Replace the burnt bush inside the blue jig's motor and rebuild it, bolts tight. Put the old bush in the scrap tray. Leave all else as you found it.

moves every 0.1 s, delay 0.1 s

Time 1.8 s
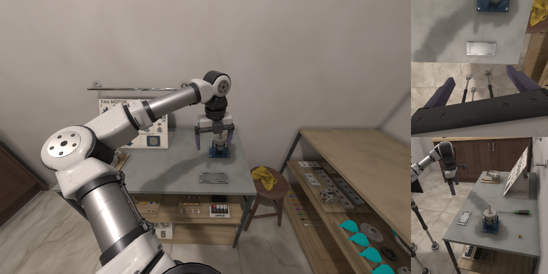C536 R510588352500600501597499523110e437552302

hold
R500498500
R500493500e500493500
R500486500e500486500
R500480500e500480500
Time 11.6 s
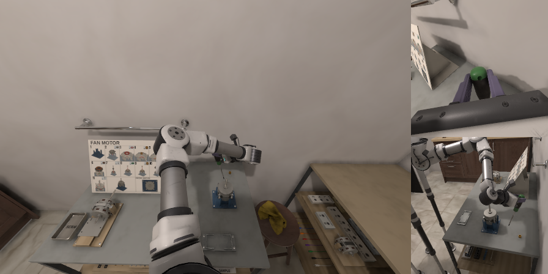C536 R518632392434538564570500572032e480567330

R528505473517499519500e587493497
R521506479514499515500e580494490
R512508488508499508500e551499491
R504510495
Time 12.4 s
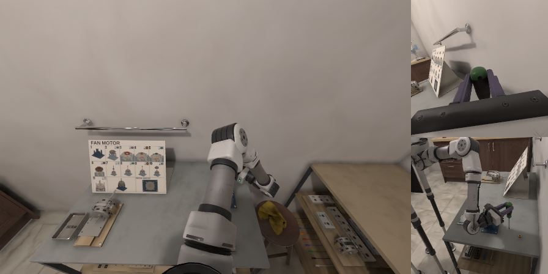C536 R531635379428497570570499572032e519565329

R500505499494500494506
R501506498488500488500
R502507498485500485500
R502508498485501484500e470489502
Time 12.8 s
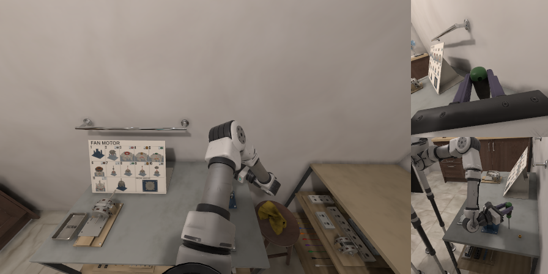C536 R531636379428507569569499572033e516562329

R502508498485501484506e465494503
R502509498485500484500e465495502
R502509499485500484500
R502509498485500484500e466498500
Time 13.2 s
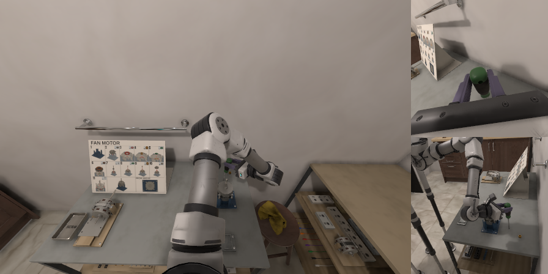C536 R532637378433535565569499572033e504557329

R502509498485501484500e462505501
R502509498485501484500e463506500
R502508498485501484500
R503508498485500484500
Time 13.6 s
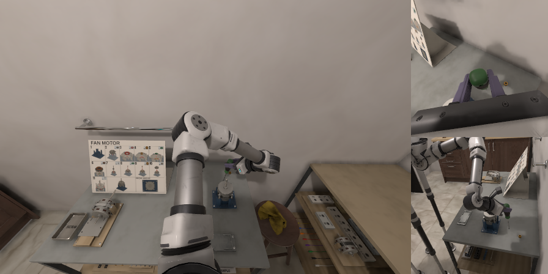C536 R533638377443560556569500572033e490557329

R503508499486500484500
R503508499486500484500
R503508498486500484506
R503508498486500484500
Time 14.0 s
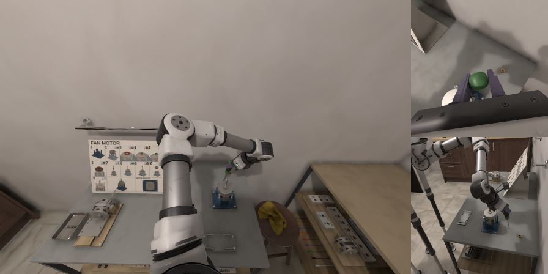C536 R534640376457580541569500572034e479557328

R502508499486501484500
R502507499486501484500
R503507499486500484500
R503507499487500485500
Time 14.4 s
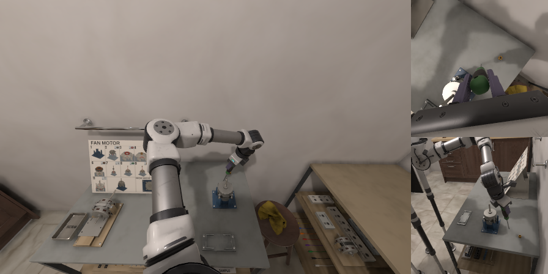C536 R535641375475594524570500572034e469561326

R502506500492500490506
R500505501497500495500
hold
hold
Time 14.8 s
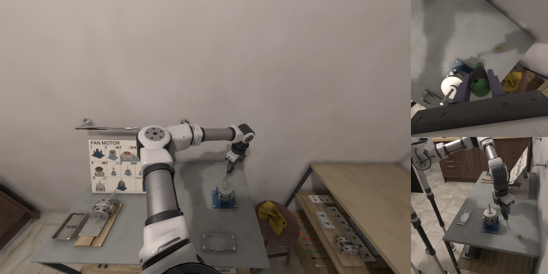C536 R536642374488599511569500572034e464566326

R494503506496500495500
R489502512493500492500
R486502515491500490500
R486503514491501490500
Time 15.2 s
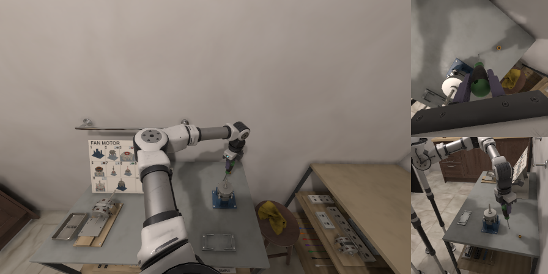C536 R534641376494600506569500572034e461568325

R486504514491500490500
R487504513492500490500
R491505509
R496506504500500499500
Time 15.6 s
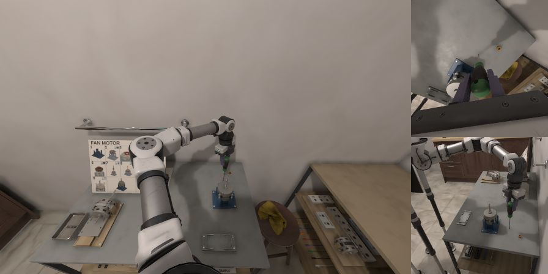C536 R528641381507599492569500572034e458574324

R500506501502500501500
R500506501502501501500
hold
hold
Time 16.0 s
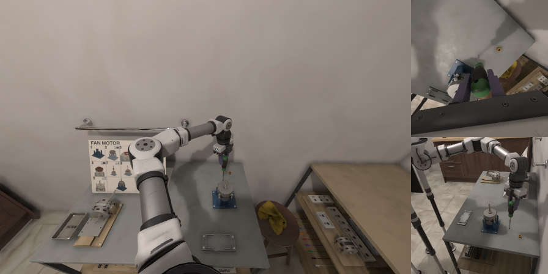C536 R527641382508599493569500572034e457575324

R500506501501500500500
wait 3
R500506501500500499500
R499506502499500499500
hold
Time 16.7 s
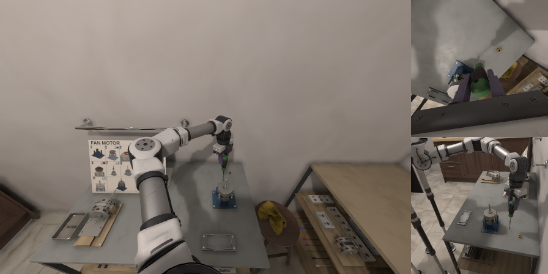C536 R527641383508599493569500572034e457575324

R499506502
R499506501500501499500
hold
R500507501501500500500
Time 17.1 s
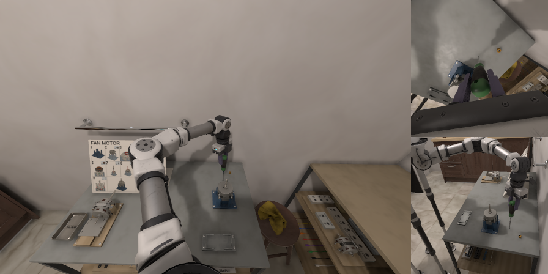C536 R527641383508599492569500572034e457575324

R500507501501500501500
R501507500501500501500
hold
hold
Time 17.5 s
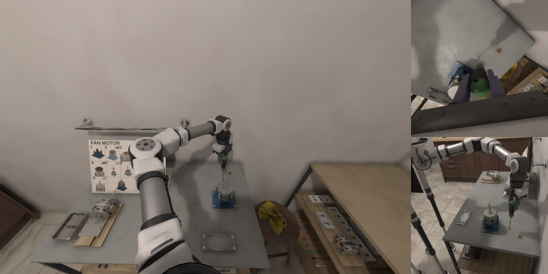C536 R527642383507599493569500572034e457575324

R500507501
hold
R500506501501501500490
R500501500
R501493499501503500500
R509477490505517503500
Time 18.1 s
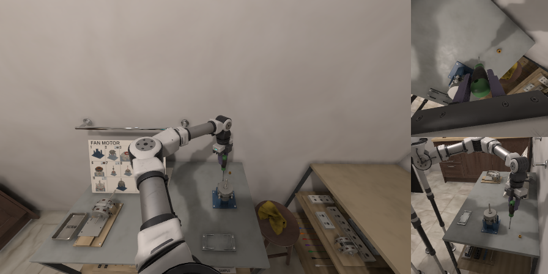C536 R527641383507600493570500571034e457574324

R517462481508533505500
R519458476507542504500
R516461477502543502500
R513464479500543500500
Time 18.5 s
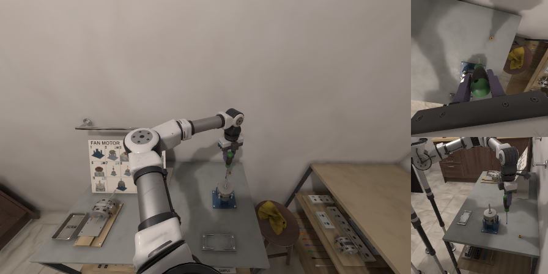C536 R533627375500600501595499532033e458566323

R513466480499543500500
R509472478499543500500
R504480476500543500500
R497492476500543500500
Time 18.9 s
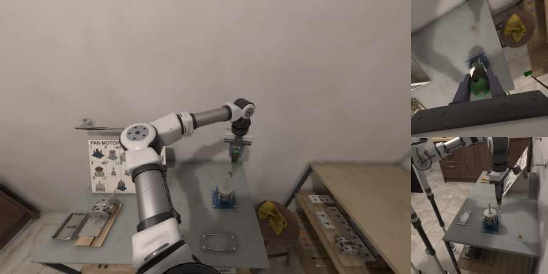C536 R537614366500600500595500470033e458561322

R493502478499540500500
R495507487499525500500
R498508496
R500505500500501500500
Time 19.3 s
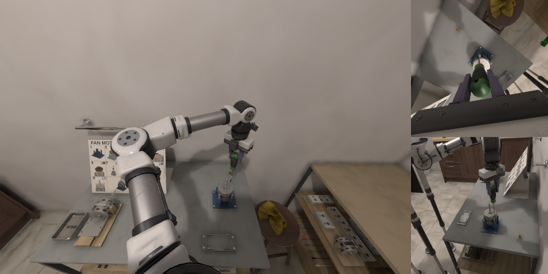C536 R535614359500600500572500431033e453564320

hold
hold
R500501499
R500502498
R500505498
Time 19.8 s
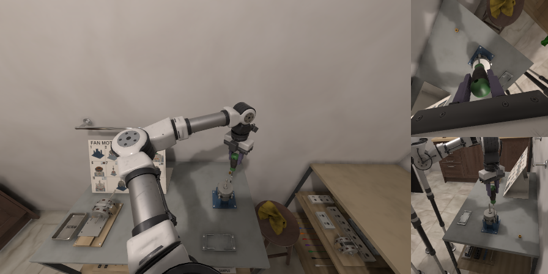C536 R535615358500600500572500431033e453564320

R500507499
hold
hold
R500502501500477500500
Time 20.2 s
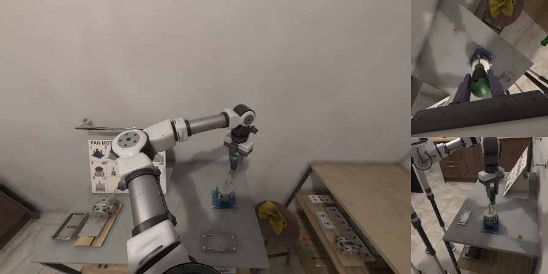C536 R535617358501600500572500431033e453565320

R501502501500453501500
R501502501500441501500
R500502501500440501500
R500501500500441500500
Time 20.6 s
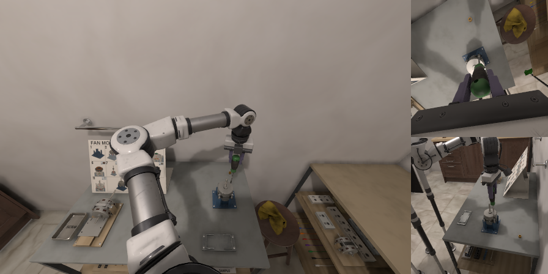C536 R536617358500600501599500488033e453562319

R500501500500441500500
R500501500500441500500
R500501500500441500500e500497499
R500501500500441500500
